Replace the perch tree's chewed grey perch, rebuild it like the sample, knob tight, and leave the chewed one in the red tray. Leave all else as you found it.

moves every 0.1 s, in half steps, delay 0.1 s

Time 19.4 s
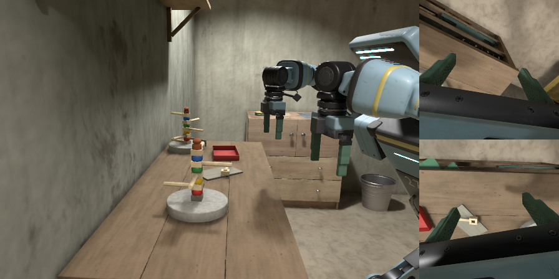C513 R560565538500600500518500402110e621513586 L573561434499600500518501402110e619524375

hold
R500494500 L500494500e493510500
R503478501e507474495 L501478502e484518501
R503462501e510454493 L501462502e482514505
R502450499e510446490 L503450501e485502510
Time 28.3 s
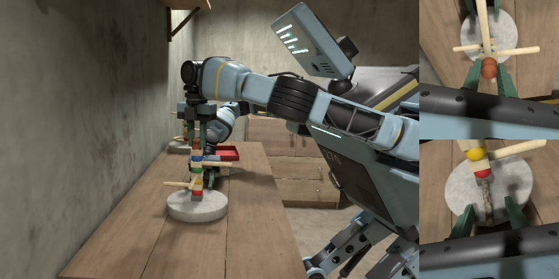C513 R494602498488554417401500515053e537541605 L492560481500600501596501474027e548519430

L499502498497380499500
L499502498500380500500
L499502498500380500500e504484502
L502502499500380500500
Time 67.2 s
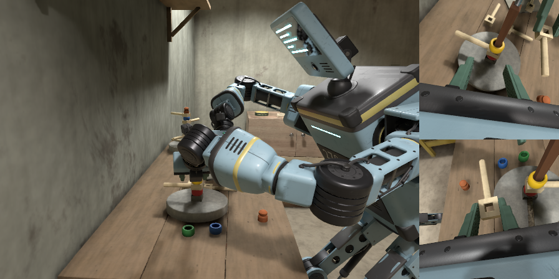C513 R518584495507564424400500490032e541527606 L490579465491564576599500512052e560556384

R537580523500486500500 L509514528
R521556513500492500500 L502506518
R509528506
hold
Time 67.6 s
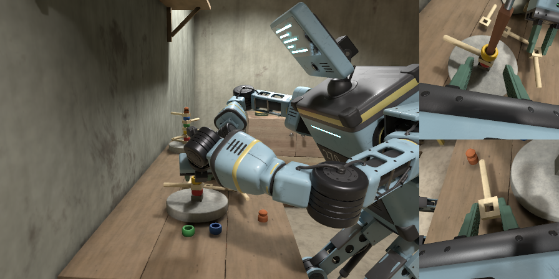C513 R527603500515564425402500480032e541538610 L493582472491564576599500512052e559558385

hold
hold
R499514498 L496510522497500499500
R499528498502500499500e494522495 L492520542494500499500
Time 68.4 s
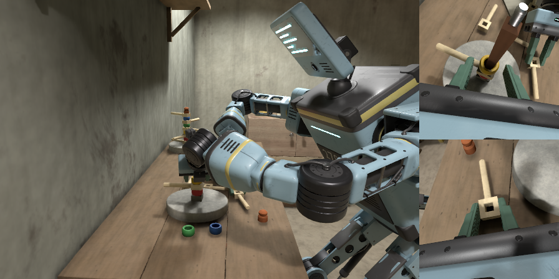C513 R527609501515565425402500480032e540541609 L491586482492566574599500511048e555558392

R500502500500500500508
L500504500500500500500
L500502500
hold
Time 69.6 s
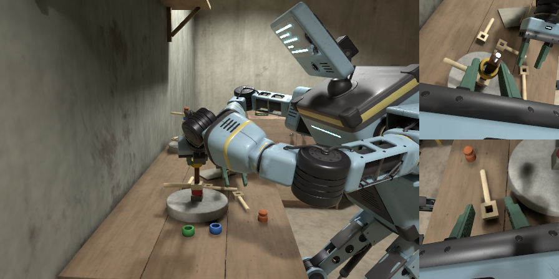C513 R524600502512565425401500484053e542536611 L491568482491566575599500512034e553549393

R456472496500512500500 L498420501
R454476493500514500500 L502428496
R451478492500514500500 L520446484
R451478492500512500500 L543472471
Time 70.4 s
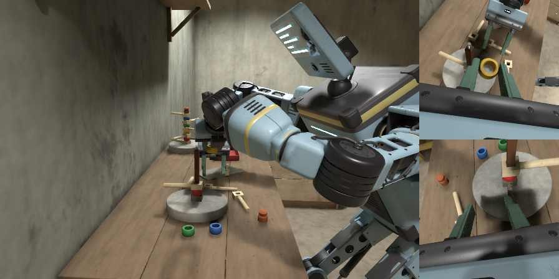C513 R503590498497564423400500504053e539530606 L506564471491564576599500512034e564549377

R457486486500512500500 L553610457
R465492485500510500500 L552612455
R473492482500508500500 L550606456
R482496481500508500500 L547602459
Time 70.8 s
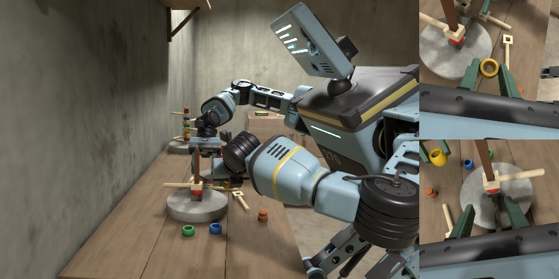C513 R495588495492564424401500511053e536529601 L517588461491564576599500512034e578561367

R491498487 L533580470e544524475
R497498492 L519554485
R498500497500502500500 L507526495
L501510497
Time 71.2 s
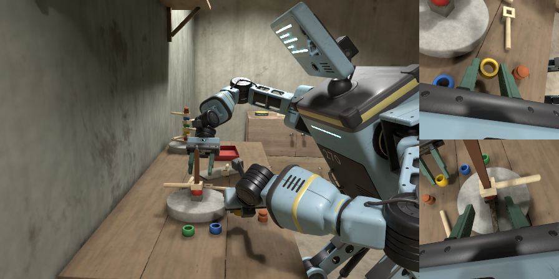C513 R494587493490564424401500514053e535527599 L522601457491564576599500512034e584565364

hold
hold
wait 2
R498510479 L500512500
R494520458 L500526500
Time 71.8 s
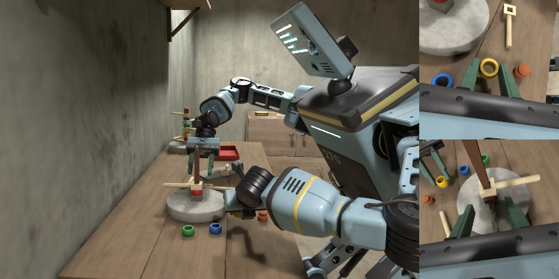C513 R494587493489564424401500514053e535527599 L522601457491565576599500512034e584565363

R493522454498500501500 L500532500
R494516463498500501491 L500526500501500502500
R495510479 L501516502
R499504491500500500472 L500506500500500500510
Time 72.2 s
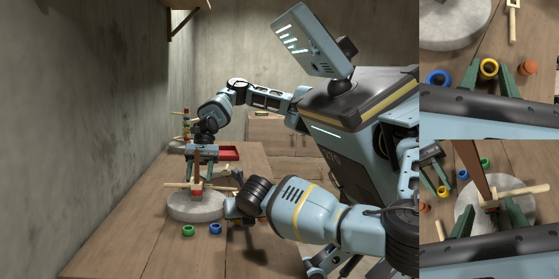C513 R492592483490564424401500514045e530528590 L522608457491564576599500512034e584568364

L500502500
hold
hold
hold
R500498500 L500498500
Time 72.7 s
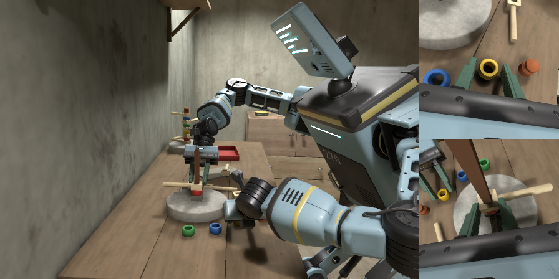C513 R492592483489564424401500514032e530528589 L522608457491564576599500512044e584568364

R500492500 L500494500500500500509
R500470500 L501478494
R500446500 L500464490
R500424500 L497462492
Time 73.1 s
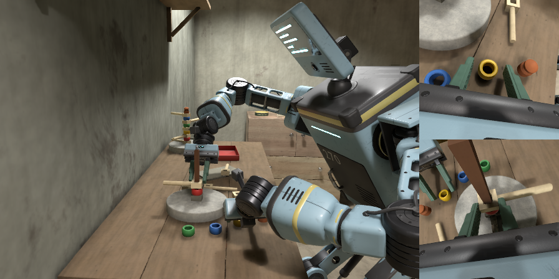C513 R492587483490564424401500514032e531525590 L522605456491564576599500512053e585566363

R500410500 L492470498
R500406500 L483476504
R500406500 L474476508
R502410499 L466476511
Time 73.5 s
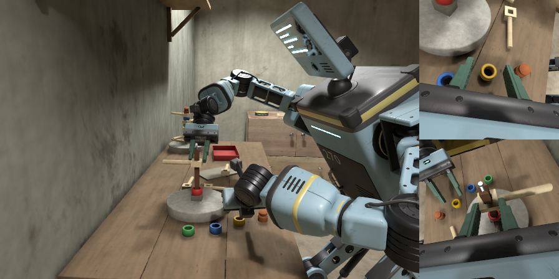C513 R492571483489564424401500514032e534518591 L520599456491564576599500512053e583565364

R501418504 L462478516
R491440526 L460482515
R476466550500500500500 L458486516
R466510574 L456488518
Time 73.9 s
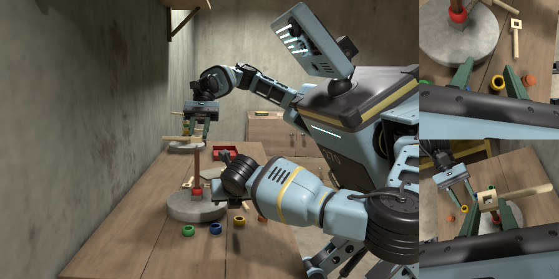C513 R491553486489564424401500514032e539512595 L511594459491564576599500512053e575563370

R460550587e506556552 L457492519e466490528
R459578586 L459494521
R461590582 L457494522
R464592578 L460496523
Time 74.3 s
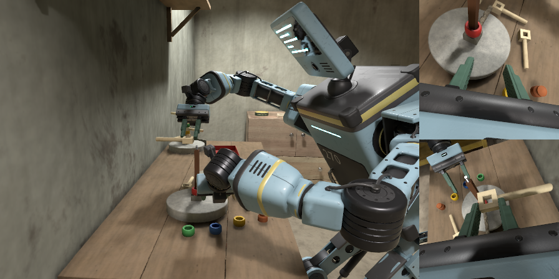C513 R482565504489564424401500514032e540525605 L502592463491564576599500512053e567562376

R464590578 L464496525
R463590581 L471496525
R463590581 L475496524
R465588577 L482498520
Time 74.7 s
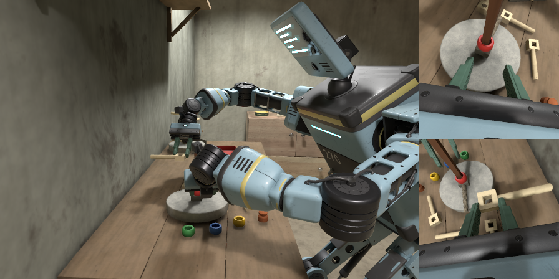C513 R474584522489564424401500514032e541537610 L495591468491564576599500512053e561562383

R468584570 L490498517
R478568549 L495500513
R486546526 L498500508
R495522511 L499500503
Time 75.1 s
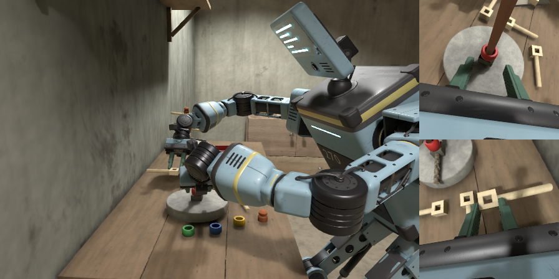C513 R469600534489564424401500514032e541544610 L492591472491564576599500512053e560562385

R499506503
hold
hold
R500514500 L497512521497500499500
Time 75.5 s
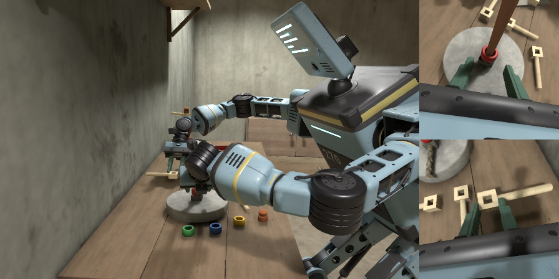C513 R468603536489564424401500514032e541545610 L492591472491564576599500512053e560562386

R500528500 L495522542496500501500
R498532501497502499500 L494524548496500501500
R498526501 L494520538494500499495
R500516500 L497512521
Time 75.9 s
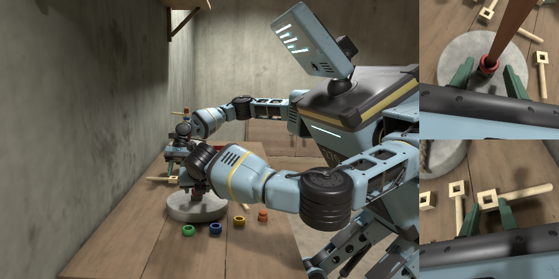C513 R468609536489564424401500515032e540548610 L491595481491567574599500512048e556562392

R500506500500500500510 L498504508500500500478
R500502500500500500509
hold
hold
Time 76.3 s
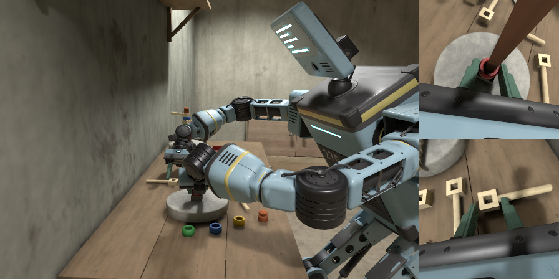C513 R468610536489563424401500515041e540549609 L491596482491567574599500512033e555563393

hold
R500498500 L501498502
R500494500500500500512 L500490500
R501478504 L500464500
R503462508 L500436500
R509454499e512482514 L500412500501500502500
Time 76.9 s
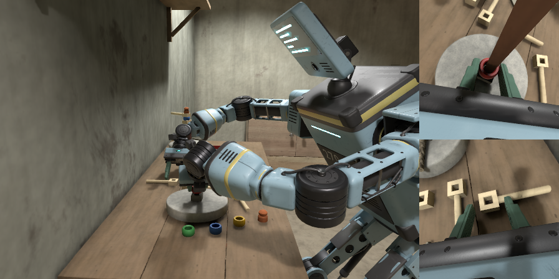C513 R468606536489563424401500515053e541547611 L491591482491567574599500512033e555559393

R514456485e511486512 L500400500503500501500
R524458464e503480505 L500396500
R532462444 L500396500503500501500
R538468435 L500400500503500501500
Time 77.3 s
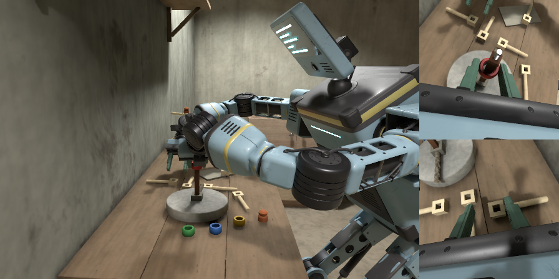C513 R471598533489563424401500515053e543544612 L491572482491566575599500512033e554551393

R542474433502498499500 L499408496503500501500
R540480431 L501426477
R542490430 L503450452e515474475
R541500429 L506476423e527486455
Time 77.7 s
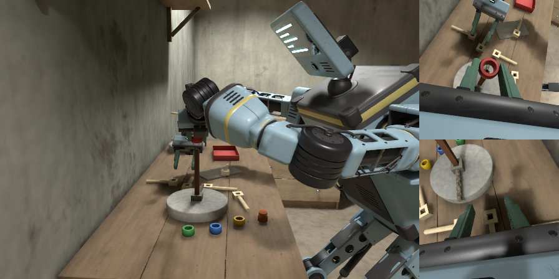C513 R481592517489564424401500514053e541537610 L491551479491565576599500512033e554540391

R540506427 L510494401
R537514426 L513508392
R533518427501500502500 L513518392
R525518434 L513518399
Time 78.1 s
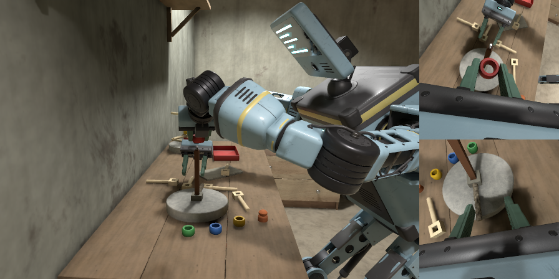C513 R489594501490564424401500514053e536532602 L494550457490564576599501512033e563543379

R519514443 L514514406
R510510462 L510508430
R505504475 L507504457
L502500482
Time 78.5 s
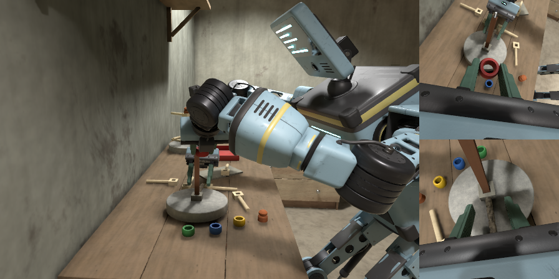C513 R493596490489564424401500514053e532530594 L497553440491564576599500512033e569545372

R499500498 L500500493
L500500500
hold
R499502496
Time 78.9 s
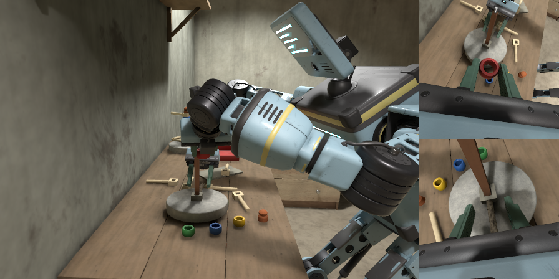C513 R493596489489564424401500514053e532530594 L497553438491565576599500512033e569545372

R497510478
R495520460497500499500
R494522456496500501500
R494518463496500501492
